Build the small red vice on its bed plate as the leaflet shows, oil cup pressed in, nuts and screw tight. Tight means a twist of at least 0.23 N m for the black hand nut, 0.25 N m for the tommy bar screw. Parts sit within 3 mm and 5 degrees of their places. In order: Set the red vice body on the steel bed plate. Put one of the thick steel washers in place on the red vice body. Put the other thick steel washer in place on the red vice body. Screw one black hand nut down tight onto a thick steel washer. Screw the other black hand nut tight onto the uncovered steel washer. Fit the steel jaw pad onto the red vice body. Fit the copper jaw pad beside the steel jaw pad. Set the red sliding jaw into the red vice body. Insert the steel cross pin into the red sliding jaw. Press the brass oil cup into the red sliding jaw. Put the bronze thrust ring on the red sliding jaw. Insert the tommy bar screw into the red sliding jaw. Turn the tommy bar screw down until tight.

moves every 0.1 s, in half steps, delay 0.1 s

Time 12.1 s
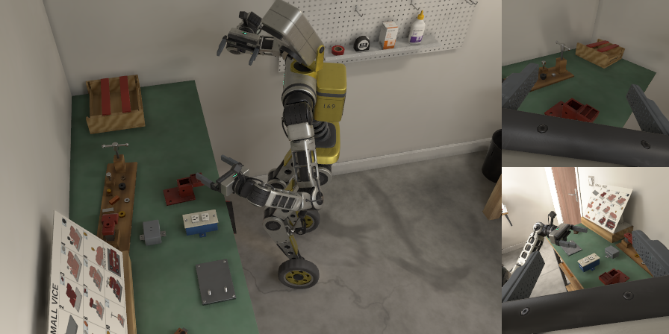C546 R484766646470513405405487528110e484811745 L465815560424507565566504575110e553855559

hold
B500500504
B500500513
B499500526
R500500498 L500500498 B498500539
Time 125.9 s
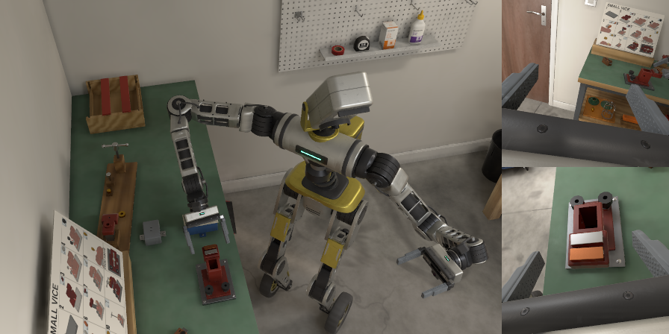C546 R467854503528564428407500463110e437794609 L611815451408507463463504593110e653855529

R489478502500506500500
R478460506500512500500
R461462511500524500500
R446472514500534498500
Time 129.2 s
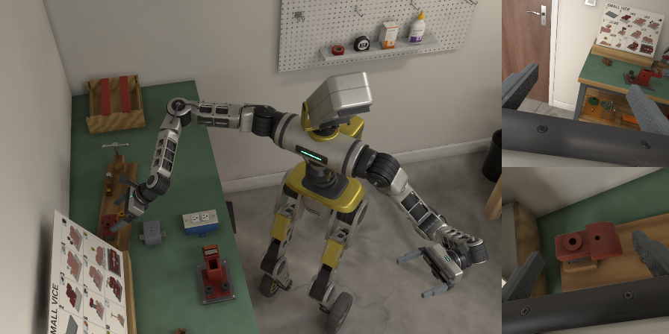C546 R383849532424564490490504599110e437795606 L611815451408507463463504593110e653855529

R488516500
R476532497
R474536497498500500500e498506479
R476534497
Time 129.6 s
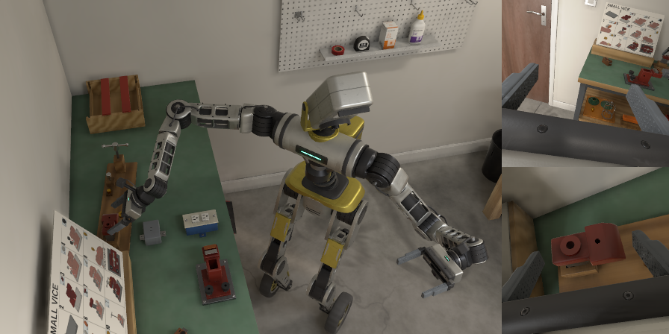C546 R379854531424564490491505599110e437796603 L611815451408507463463504593110e653855529

R480528496
R486524497
R492514498
hold
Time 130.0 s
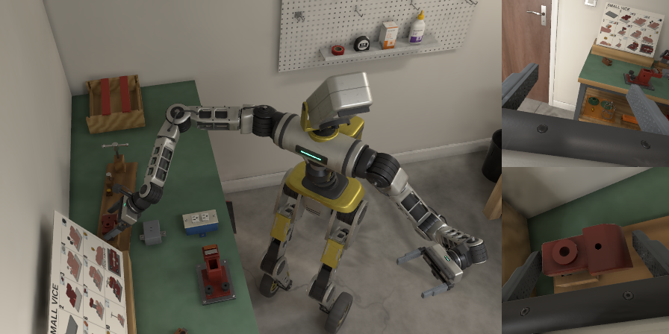C546 R376859531424564490491505599110e436797601 L611815451408507462463504593110e653855529

hold
hold
R500500500500500500460
R500500500500500500460
R500500500500500500460
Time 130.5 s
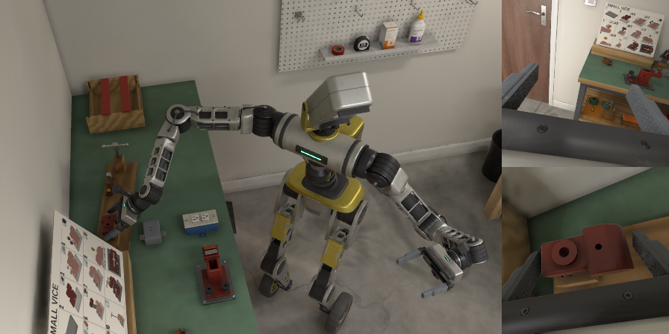C546 R376859531424564490491505599096e436797601 L611815451408507463463504593110e653855529

R500500500500500500490
R500488500500500500490
R500464502500500500490
R500440502
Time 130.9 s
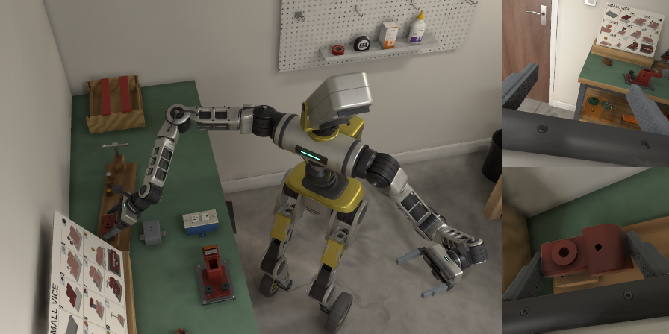C546 R376859531425565490490505599096e436797601 L611815451408507462463504593110e653855529

R500426502
R510420500
R524416493
R543418480500498502500e502472498
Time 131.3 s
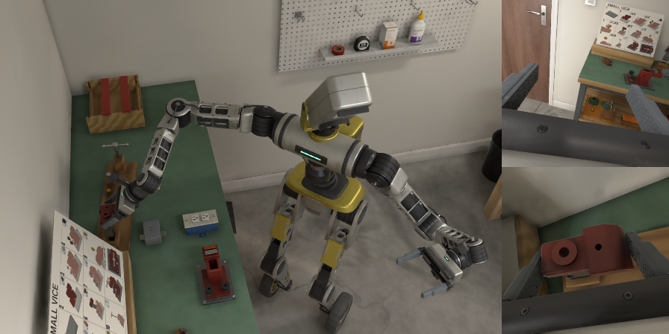C546 R378842531425565490491505599096e437793605 L611815451408507463463505593110e653855529

R565430470e503472495
R583444464500496502500e503474486
R592458459500494502500
R594470458
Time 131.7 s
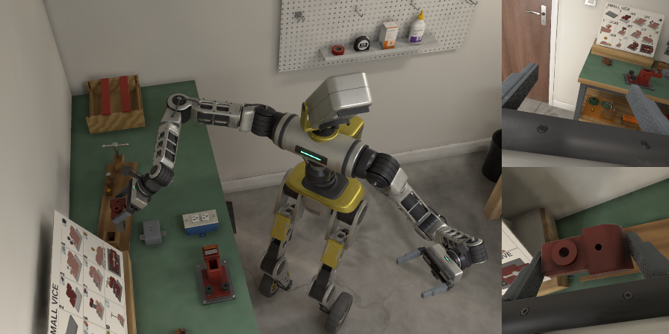C546 R391832525425565489489504599096e437788603 L611815451408507462463504593110e653855529

R597478456500496502500
R597484456502494502500
R598488459e509478445
R598492459500496502500
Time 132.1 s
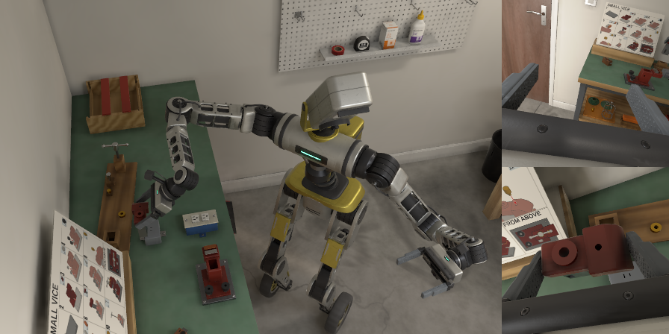C546 R412828516425565487485502599096e438785595 L611815451408507462463504593110e653855529

R598496459500494502500
R598502459
R598506459500496500500
R598508459502496500500e528492424
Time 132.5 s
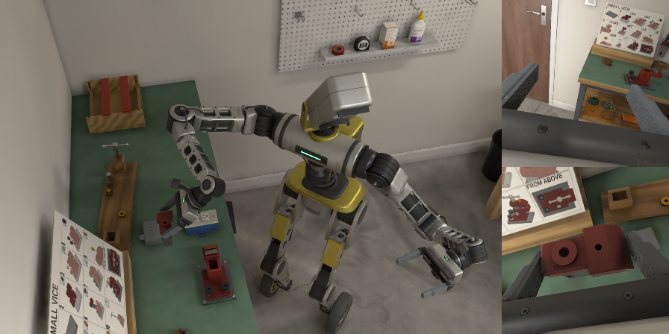C546 R435829506425565485482502598096e442782577 L611815451408507462463504593110e653855529

R596510460502496502500e534494421
R593516462500496502500e542488423
R591522463500494500500e550482426
R577526471e550480437
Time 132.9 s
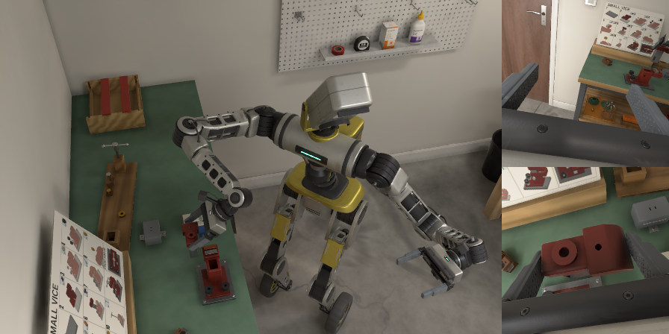C546 R453833499425564484479500598096e449781564 L611815451408507462463504593110e653855529

R553528480e538490453
R527522489500498502500e522502472
R511510498e508504489
Re502500498
